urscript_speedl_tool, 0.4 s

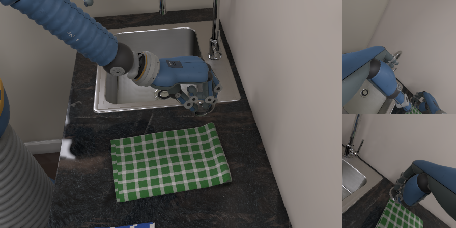R 50 765 856, 30 95 6, 92 -30 26, 13, tips 23 54 198, 42 95 200, 11 90 198, -19 69 90. L -208 521 1116, 68 39 -62, -67 -3 -74, 154, tips 26 17 196, 37 -167 199, 7 -168 200, -22 -169 194. Camera 1789, -3 69 73, 100 5 0

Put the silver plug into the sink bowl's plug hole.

speedl(in_tool([0.233, -0.002, 0.015, -0.08, 0.16, -0.47]), a=5) # right
rq_move(255) # right
set_thumb([0.000, 0.000, 0.000]) # right
set_index([0.000, 0.000, 0.000]) # right
set_middle([0.000, 0.000, 0.000]) # right
set_ring([0.000, 0.000, 0.000]) # right
speedl(in_tool([0.000, -0.001, -0.001, 0.00, 0.00, 0.00]), a=5) # left
rq_move(0) # left
set_thumb([0.000, 0.000, 0.000]) # left
set_index([0.000, 0.000, 0.000]) # left
set_middle([0.000, 0.000, 0.000]) # left
set_ring([0.000, 0.000, 0.000]) # left
